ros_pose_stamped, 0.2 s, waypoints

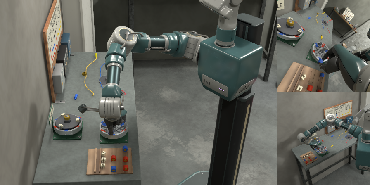R 535 -126 85, -3 -3 -100, -72 -70 5, 2, tips 15 35 124, 16 59 125, 7 44 66, -10 41 58, -22 41 53. Base. Camera 1256 846 1063, -55 -62 -55, -75 66 1
pose: {position: {x: 0.5353, y: -0.1255, z: 0.0853}, orientation: {x: 0.921, y: -0.389, z: -0.008, w: 0.022}}
gripper: {position: 0.0022}
thumb: {thumb_x: 0.0149, thumb_y: 0.0345, thumb_z: 0.1240}
index: {index_x: 0.0157, index_y: 0.0592, index_z: 0.1252}
middle: {middle_x: 0.0068, middle_y: 0.0442, middle_z: 0.0656}
ring: {ring_x: -0.0098, ring_y: 0.0410, ring_z: 0.0578}
little: {little_x: -0.0215, little_y: 0.0405, little_z: 0.0526}
base: {forward: 0.0000, left: 0.0000, turn_left: 0.000}

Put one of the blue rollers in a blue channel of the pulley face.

pose: {position: {x: 0.5168, y: -0.1641, z: 0.1157}, orientation: {x: 0.885, y: -0.463, z: -0.024, w: 0.049}}
gripper: {position: 0.0002}
thumb: {thumb_x: 0.0159, thumb_y: 0.0479, thumb_z: 0.1198}
index: {index_x: 0.0177, index_y: 0.0462, index_z: 0.1212}
middle: {middle_x: 0.0068, middle_y: 0.0442, middle_z: 0.0636}
ring: {ring_x: -0.0099, ring_y: 0.0413, ring_z: 0.0571}
little: {little_x: -0.0214, little_y: 0.0410, little_z: 0.0514}
